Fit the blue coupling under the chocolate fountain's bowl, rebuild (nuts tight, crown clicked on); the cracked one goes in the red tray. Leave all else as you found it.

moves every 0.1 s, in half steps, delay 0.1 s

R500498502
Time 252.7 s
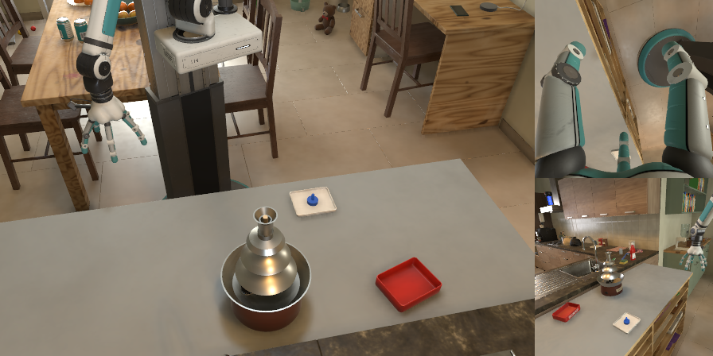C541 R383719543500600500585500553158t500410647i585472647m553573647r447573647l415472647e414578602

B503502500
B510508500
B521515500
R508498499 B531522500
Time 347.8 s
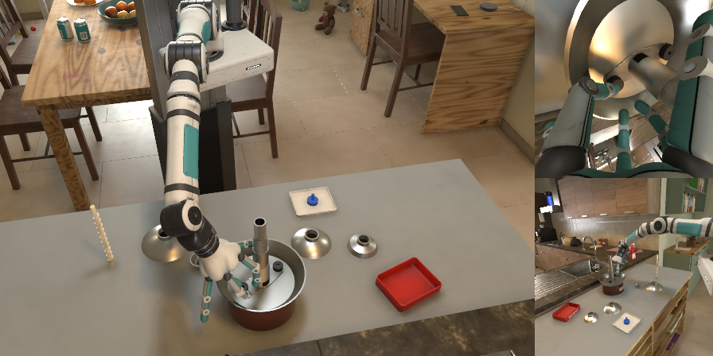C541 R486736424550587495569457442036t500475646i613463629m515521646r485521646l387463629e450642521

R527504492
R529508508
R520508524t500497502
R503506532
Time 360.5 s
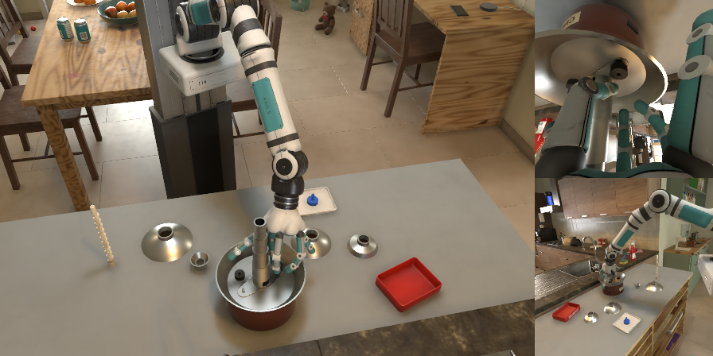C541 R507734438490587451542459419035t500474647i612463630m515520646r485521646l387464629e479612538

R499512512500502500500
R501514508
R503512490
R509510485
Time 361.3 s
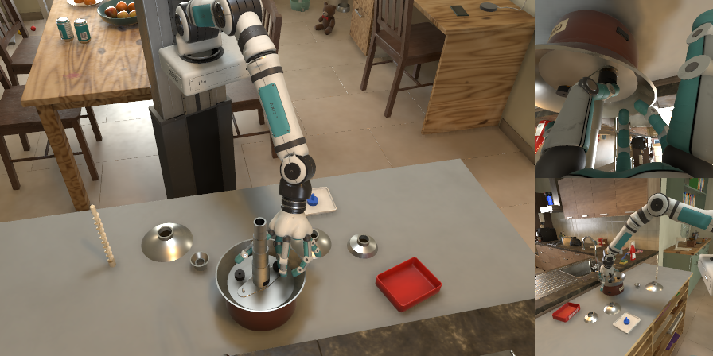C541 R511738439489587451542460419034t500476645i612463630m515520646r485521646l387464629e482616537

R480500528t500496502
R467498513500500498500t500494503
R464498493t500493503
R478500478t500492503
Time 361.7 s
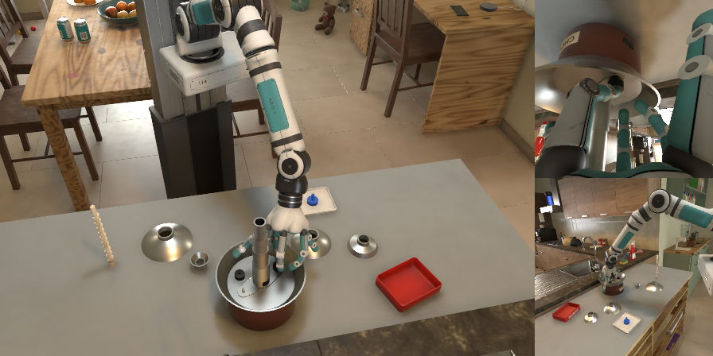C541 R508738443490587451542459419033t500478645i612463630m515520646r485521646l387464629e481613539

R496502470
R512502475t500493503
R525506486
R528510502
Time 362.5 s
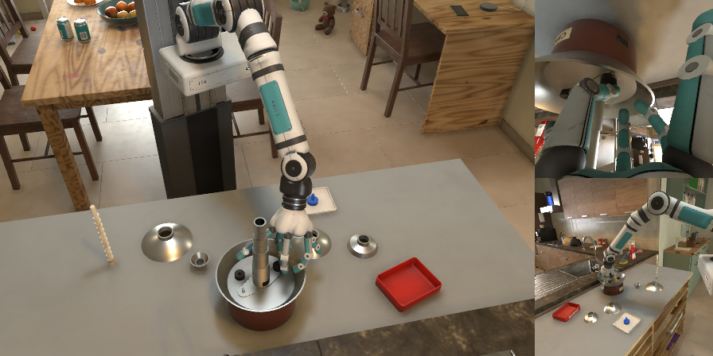C541 R511738442490587451542460419033t500478645i612463630m515520646r485521646l387464629e482615538

R462500495t500491504
R474500480t500491504
R492502471t500491504
R512504475t500491503
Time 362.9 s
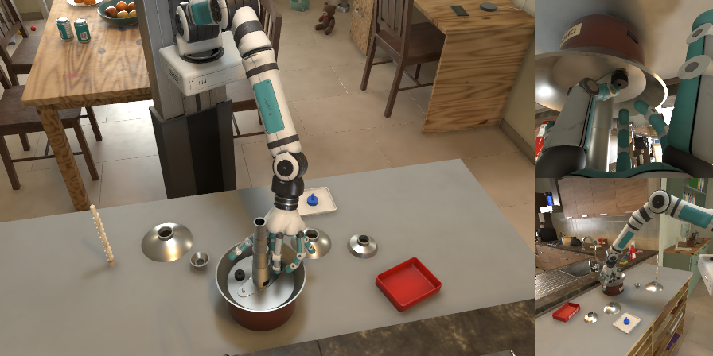C541 R507737440490587451542459419034t500475646i612463630m515520646r485521646l387464629e480613538

R525508486
R528512502
R521512520t500497502
R506512529t500497502
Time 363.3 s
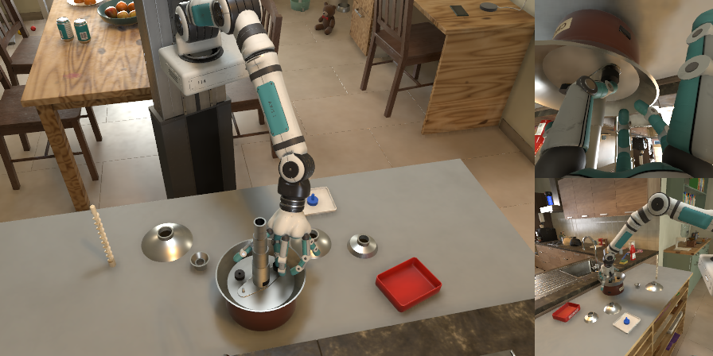C541 R510737439489587452542460418036t500472647i612463630m515520646r485521646l387464629e482616537

R486508527t500495502
R473506516t500493503
R464502497t500491503
R471498482t500490504
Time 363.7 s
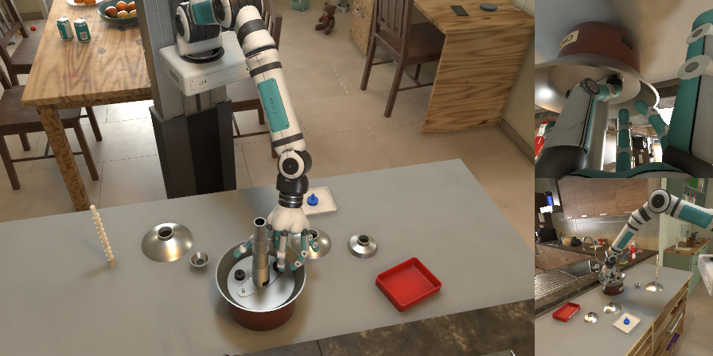C541 R509737443490587451542459419033t500477646i612463630m515520646r485521646l387464629e481613539

R486490473t500490504
R496490480
R499494490
Rt500499500
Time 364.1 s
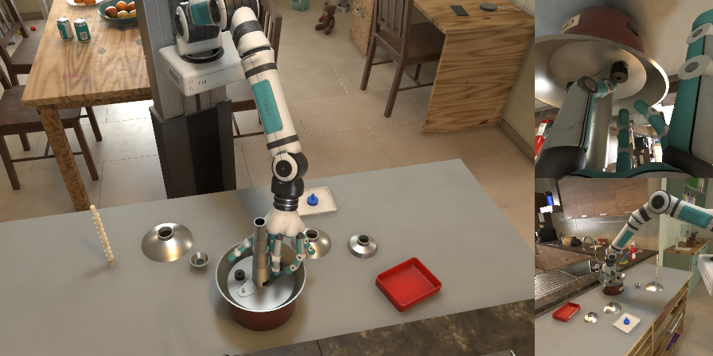C541 R506736438490587452542459419038t500469649i612463630m515520646r485521646l387464629e479613538

Rt500501499
Rt500502499
R500502500t500503499
R508502501498500500500t500504498
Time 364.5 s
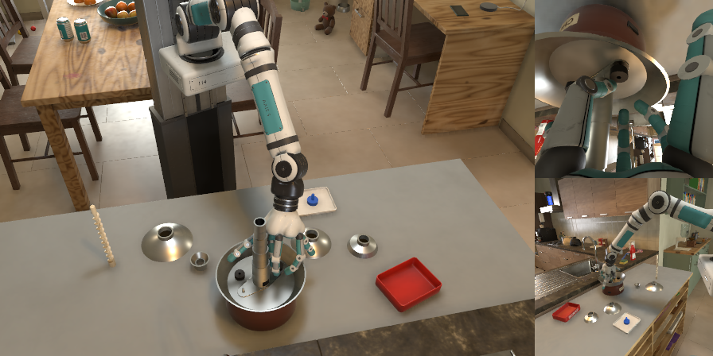C541 R506736438490587451542459419038t500469648i612463630m515520646r485521646l387464629e479613537

R516506499t500504498
R522510500t500503499
R519510508
R517510519
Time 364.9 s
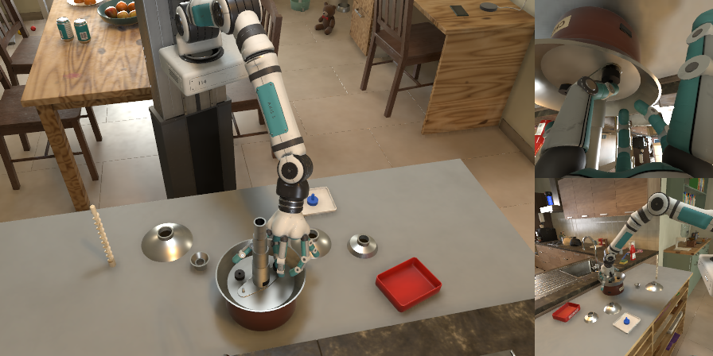C541 R510737438489587451542459419035t500475646i612463630m515520646r485521646l387464629e481615537

R502508528
R480502528t500496502
R467498515t500493503
R464498495t500492504
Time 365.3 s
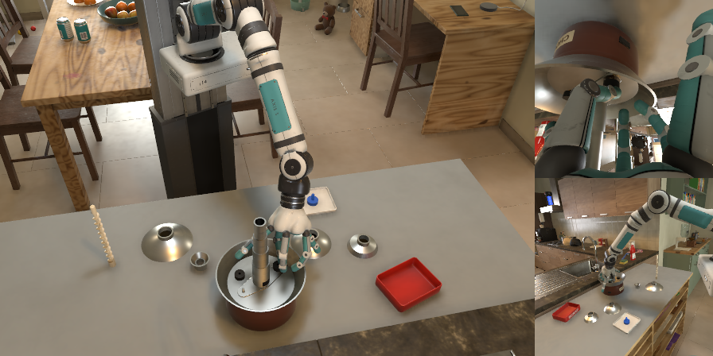C541 R510738443490586451542459419031t500480644i612463630m515520646r485521646l387464629e482613539

R478500478t500491504
R494502469t500492503
R512504475t500492503
R523508484
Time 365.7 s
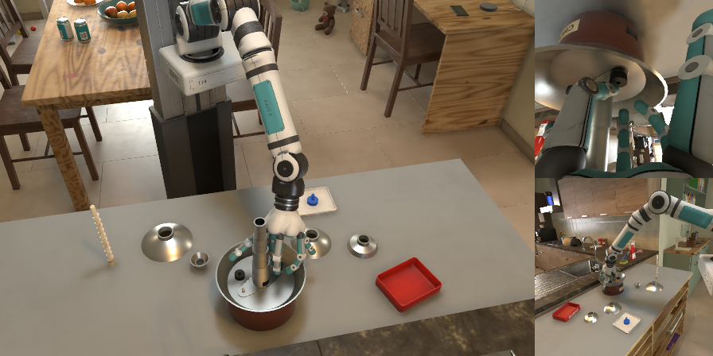C541 R507737439490587451542459419035t500473646i612463630m515520646r485521646l387464629e480614538

R526510500
R519512518
R504512526
R486508527
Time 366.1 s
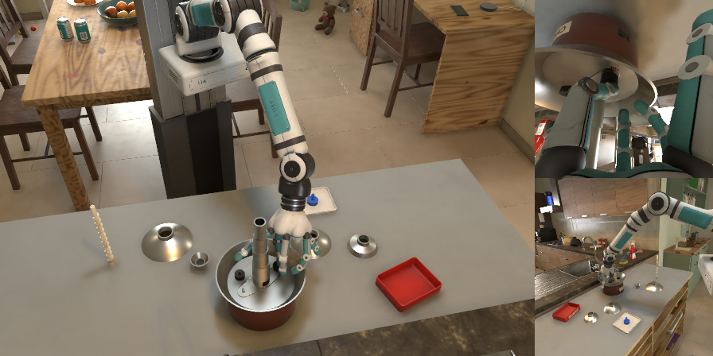C541 R511737440489587451542460419034t500476646i612463630m515520646r485521646l387464629e482615538

R473504516
R464502497t500490504
R474502480t500489504
R492502471
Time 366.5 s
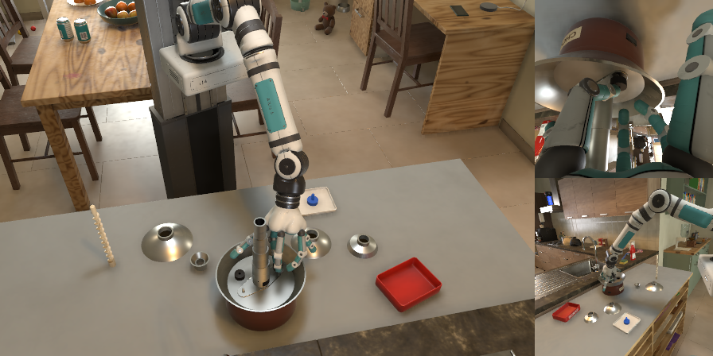C541 R507737441490586451542459419033t500477646i612463630m515520646r485521646l387464629e481612539

R512504477t500490504
R523510486
R526512502
R521514520t500496502
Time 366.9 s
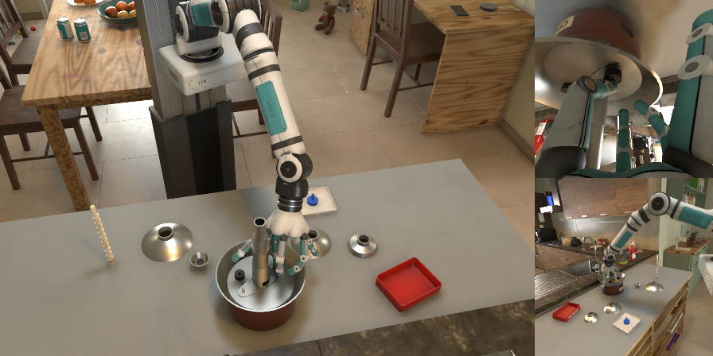C541 R509736438489587452542460418037t500471647i612463630m515520646r485521646l387464629e481615537

R506514527t500496502
R486510527
R471506514
R464504497t500490504
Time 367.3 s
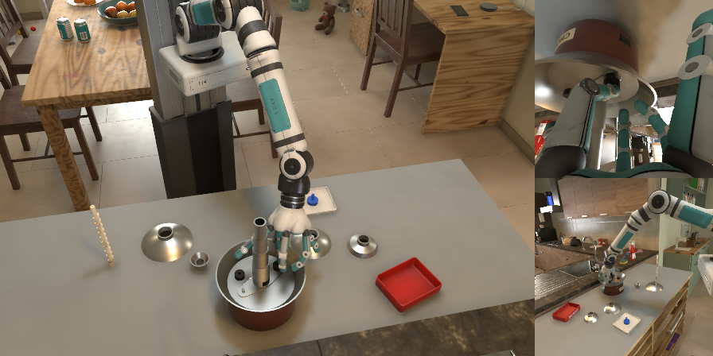C541 R510737442490586451542459419033t500478645i612463630m515520646r485521646l387464629e482613539

R474504480t500489504
R492504471t500489504
R510506477t500489504
R521510484t500492503
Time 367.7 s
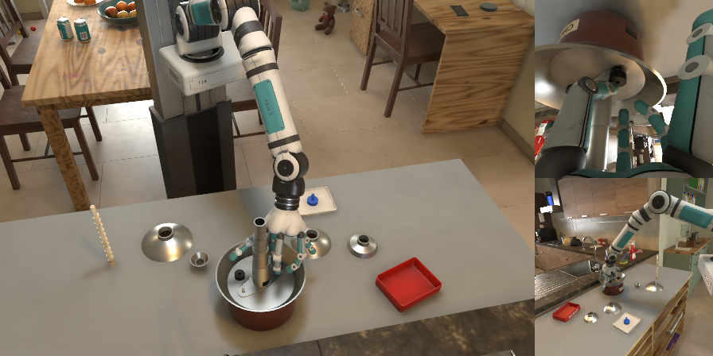C541 R507736439490587451542459419037t500472647i612463630m515520646r485521646l387464629e480614538

R526514500
R521516518t500496502
R506516527t500496502
R488512527t500494502
